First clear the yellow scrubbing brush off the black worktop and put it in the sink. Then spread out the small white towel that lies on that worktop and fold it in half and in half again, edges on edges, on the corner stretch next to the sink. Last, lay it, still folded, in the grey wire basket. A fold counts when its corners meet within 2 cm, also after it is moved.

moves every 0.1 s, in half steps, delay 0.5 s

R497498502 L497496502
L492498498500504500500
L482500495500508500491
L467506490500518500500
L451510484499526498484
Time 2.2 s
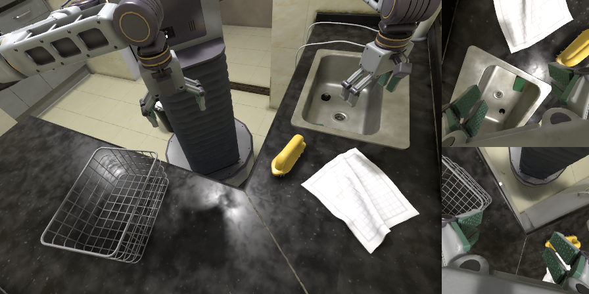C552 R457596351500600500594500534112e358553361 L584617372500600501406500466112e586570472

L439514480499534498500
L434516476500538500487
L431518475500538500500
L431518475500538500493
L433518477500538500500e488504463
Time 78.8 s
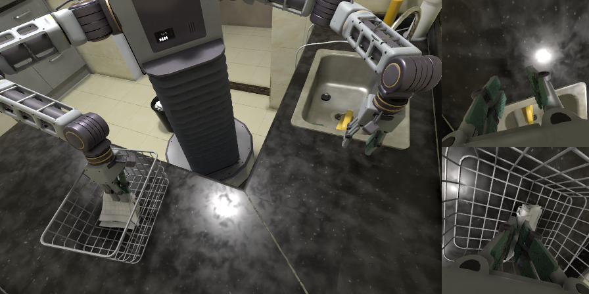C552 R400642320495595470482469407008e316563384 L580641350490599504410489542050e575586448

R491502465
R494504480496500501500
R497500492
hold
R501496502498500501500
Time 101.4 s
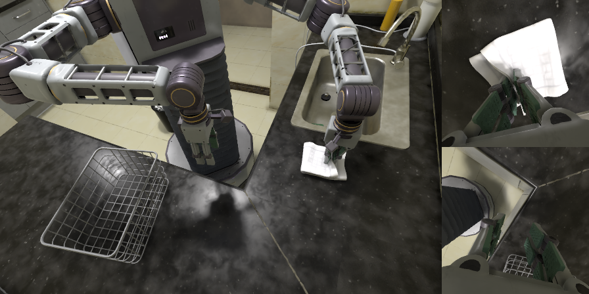C552 R470628342500600500483500402049e371559358 L565660352497600501409497542005e575594451

L521484491
L527478487499500498500
L524468489497500495500
L509460496497500492500
L482450509495500489500
L457442521493500486500
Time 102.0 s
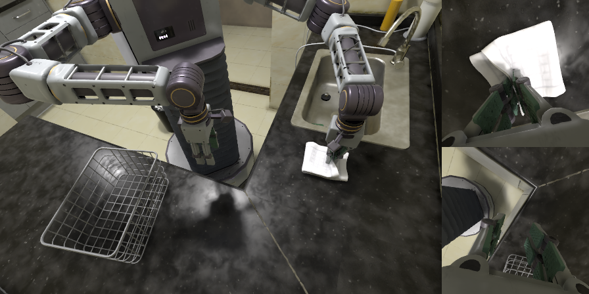C552 R470628342500600500483500402049e371559358 L567659351497600501409497542005e574593451

L439438528492500481500
L436440530492500481500
L445454526495500484500
L462470518496500491500
L479484509
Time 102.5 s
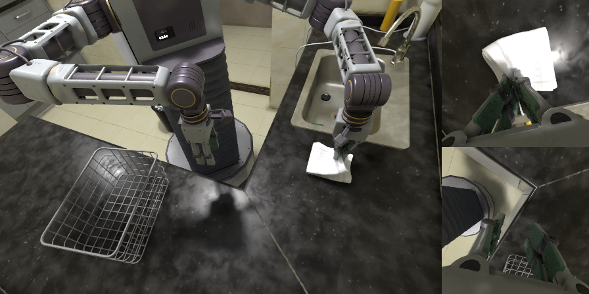C552 R470628342500600500483500402049e371559358 L567649351505600497409506542005e577590453

hold
hold
hold
hold
L487500506498500494500
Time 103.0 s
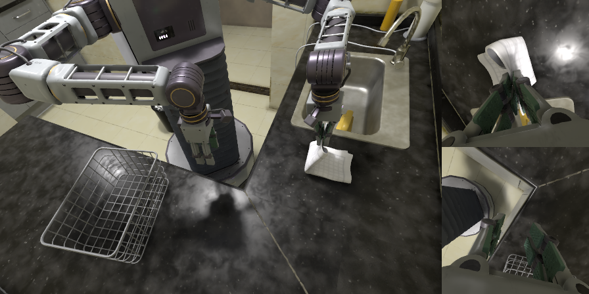C552 R470628342500600500483500402049e371559358 L555639356516598492411518542005e579588456

L474506512496500491500e500500500
L452512522493500486500e498502497
L438516529491500482500
L428526533491500479500
L431534530492500481500
L439538528495500484500
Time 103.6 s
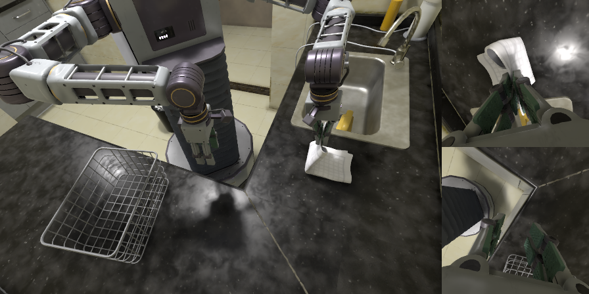C552 R470628342500600500483500402049e371559358 L554639357518598492411520542005e579588456

L449540524495500489500
L454540521496500491500
L463534517496500493500
L473528513
L480522510499500498500
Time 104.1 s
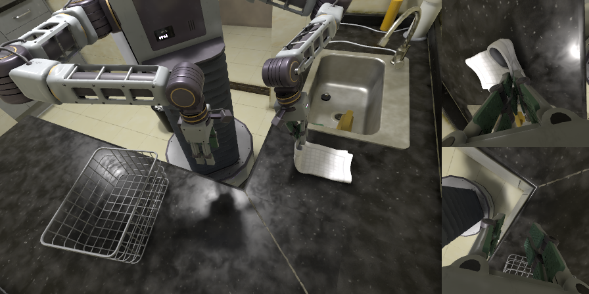C552 R470628342500600500483500402049e371559358 L538646364532593485415536540005e577592455

L487514506
L493506504
L497500502
L497498502499500498520
hold
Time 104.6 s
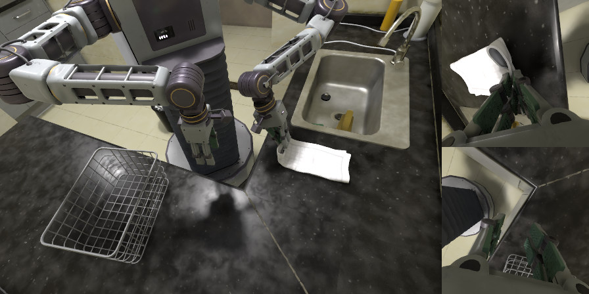C552 R470628342500600500483500402049e371559358 L529656368538591482418542538005e574597453

hold
hold
L498496501
L497488502
L493478504
